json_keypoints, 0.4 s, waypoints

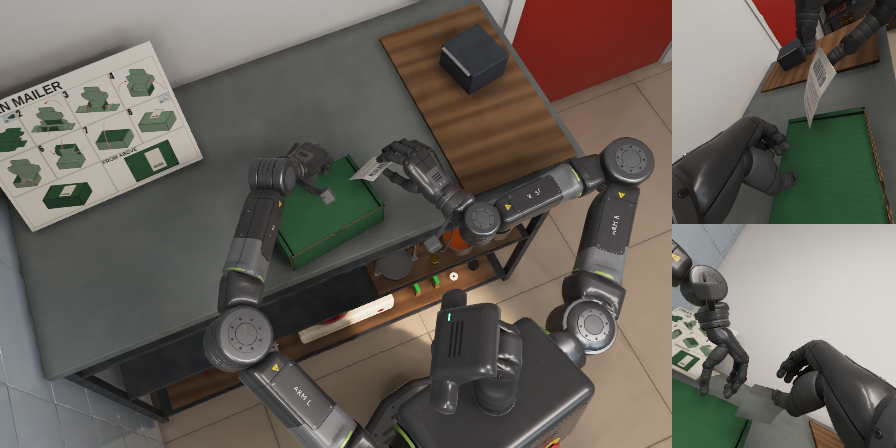R 530 -132 1054, 80 27 -54, 57 -5 82, 17, tips 15 30 124, 21 62 125, 4 62 125, -13 62 122, -27 65 109. L 624 -24 971, 2 -6 -100, -48 88 -7, 31, tips 16 -23 125, 21 -69 125, 4 -69 126, -12 -70 121, -28 -72 109. Base. Camera 30 275 2191, 36 -20 -91, -56 -83 -4
{"right": {"points": [434.4, -163.7, 1118.5, 519.6, -130.7, 1038.6, 540.9, -132.4, 1069.3], "thumb": [14.9, 29.7, 124.5], "index": [20.9, 62.1, 125.0], "middle": [4.3, 62.2, 124.9], "ring": [-12.7, 62.3, 121.7], "little": [-27.4, 64.8, 109.2]}, "left": {"points": [621.3, -15.8, 1090.3, 611.4, -1.1, 968.9, 635.6, -45.9, 972.2], "thumb": [15.7, -23.1, 124.8], "index": [20.9, -69.2, 125.3], "middle": [3.8, -69.1, 125.6], "ring": [-12.4, -69.9, 121.4], "little": [-27.9, -71.7, 109.4]}, "base": [0.0, 0.0, 0.000]}

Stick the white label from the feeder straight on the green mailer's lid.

{"right": {"points": [450.5, -124.7, 1126.4, 535.9, -91.8, 1046.5, 556.9, -93.4, 1076.9], "thumb": [14.7, 29.8, 124.5], "index": [20.9, 62.2, 124.9], "ring": [-12.7, 61.9, 121.6], "little": [-27.1, 64.5, 109.2]}, "left": {"points": [607.1, 25.6, 1102.6, 597.4, 39.5, 981.2, 621.0, -4.1, 984.5], "thumb": [15.1, -24.6, 124.5], "index": [21.3, -68.8, 125.6], "middle": [3.8, -68.9, 125.0], "ring": [-12.4, -70.7, 121.4], "little": [-27.8, -71.9, 109.4]}, "base": [0.1, -0.1, 0.000]}
